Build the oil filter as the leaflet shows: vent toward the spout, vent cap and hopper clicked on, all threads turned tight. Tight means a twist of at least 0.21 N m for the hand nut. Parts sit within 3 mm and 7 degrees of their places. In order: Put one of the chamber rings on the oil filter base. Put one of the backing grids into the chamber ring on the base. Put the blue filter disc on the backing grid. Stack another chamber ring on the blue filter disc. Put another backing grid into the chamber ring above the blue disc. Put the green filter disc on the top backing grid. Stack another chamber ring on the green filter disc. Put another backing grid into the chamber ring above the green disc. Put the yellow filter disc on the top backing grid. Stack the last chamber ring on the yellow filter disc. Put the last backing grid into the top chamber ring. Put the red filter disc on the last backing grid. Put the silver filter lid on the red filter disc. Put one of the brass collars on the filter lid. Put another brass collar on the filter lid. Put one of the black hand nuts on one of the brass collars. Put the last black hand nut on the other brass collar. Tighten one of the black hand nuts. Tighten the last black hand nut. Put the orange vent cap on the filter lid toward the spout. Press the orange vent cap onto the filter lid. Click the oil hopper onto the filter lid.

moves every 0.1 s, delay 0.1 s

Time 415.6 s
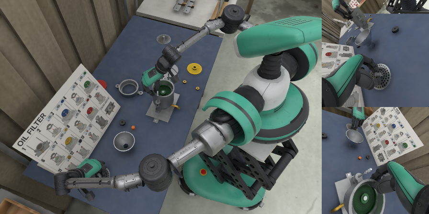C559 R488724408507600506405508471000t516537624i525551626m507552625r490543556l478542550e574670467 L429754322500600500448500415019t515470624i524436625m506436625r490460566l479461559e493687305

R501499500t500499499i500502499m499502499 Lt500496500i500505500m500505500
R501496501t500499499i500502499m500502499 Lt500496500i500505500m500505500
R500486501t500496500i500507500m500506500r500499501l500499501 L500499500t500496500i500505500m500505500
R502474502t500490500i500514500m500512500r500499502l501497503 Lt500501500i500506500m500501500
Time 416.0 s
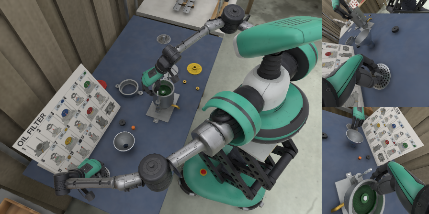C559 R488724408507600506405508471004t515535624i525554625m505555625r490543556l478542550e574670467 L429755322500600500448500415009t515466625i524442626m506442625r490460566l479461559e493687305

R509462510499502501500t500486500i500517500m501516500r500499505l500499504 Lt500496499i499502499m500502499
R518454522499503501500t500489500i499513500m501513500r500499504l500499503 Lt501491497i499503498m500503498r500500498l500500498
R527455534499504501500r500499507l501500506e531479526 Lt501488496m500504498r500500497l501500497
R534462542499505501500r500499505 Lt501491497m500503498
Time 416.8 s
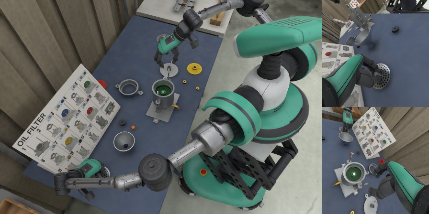C559 R507697432504600503402504480037t515520624i524573625m506573625r490540566l479539559e598662486 L429754322500600500448500415006t515464624i524443625m506443625r490460561l479460555e493687305

R543531543499503500500e557520522 L507459507m500504499l500500498
R541538540499504500500e556522516 L512452515500501500500t501491497m499505498r500499497l500499498
R538543539500505500500e553523510 L520453524500502500500t501490497i499505498l500499498
R535546538500506501500e553524505 L525457532500502500500
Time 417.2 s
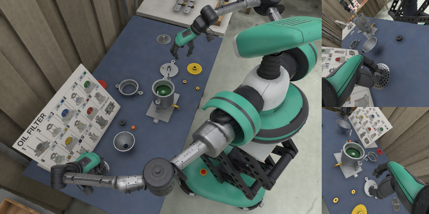C559 R527711452502600501401502486037t515520624i524573625m506573625r490540566l479539560e628672496 L433736326500600500447500415006t515464624i524443625m506443625r490459558l479460553e499679297

R533548536500508501500e549522500 L529463537500502500500i498506498r499499499l500499499
R530549534500509500500e544520497 L532468540500502499500
R525549529500509500500e534518495 L533471542501502499500
R519546523500507501500e526514495 L533473543501502499500r500499499
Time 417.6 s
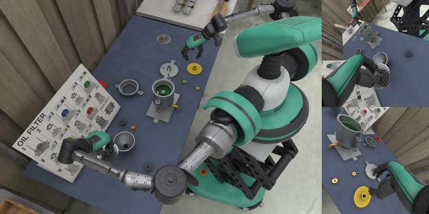C559 R539729466501600501400501495037t515520624i524573625m506573625r490540566l479539560e644679496 L443722340499600499444499417005t515463624i524443625m506444625r490458557l478459551e504675292

R511537513500504501500e515511497 L533475543501502500500
R505526506500502500500 L533476544501503499500
R502513502 L533476544500503499500
R500504500 L534477545
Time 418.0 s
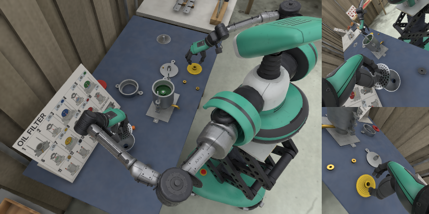C559 R544745472500600500400500502037t515520624i524573625m506573625r490540566l479539560e651684494 L458711359499600500441499419005t515463624i524443625m505444625r490458556l478459551e505674291

L534478545501502500500
L534480545501503500500
L534481545
L535482545501502499500
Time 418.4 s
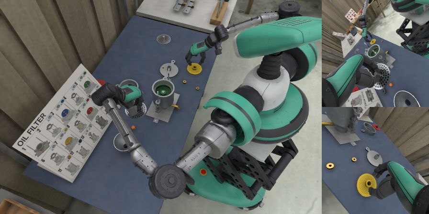C559 R544746472500600500400500503037t515520624i524573625m506573625r490540566l479539560e650684494 L472702378499600499438499421005t515463624i524443625m505444625r490458556l478459551e500676296

L535484546501503499500e476508531
L535488546500503500500e477506535
L535497546500502500500
R501500500 L534510543501502500500t500491497r500499499
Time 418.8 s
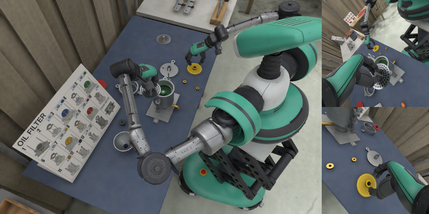C559 R544746472500600500400500503037t515520624i524573625m506573625r490540566l479539560e650684494 L487695398500600499436499424005t515463624i524443625m505444625r490458556l478459551e490680309

L526526533501502500500
L516537521
L508534510
L503525503
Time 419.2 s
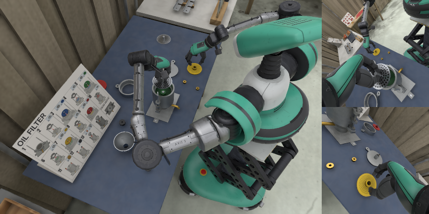C559 R545746472500600500400500503037t515520624i524573625m506573625r490540566l479539560e650684494 L498705413500600499434499425005t515463624i523443625m505444625r490457556l478459551e485684319

L500513499
hold
hold
L500500500
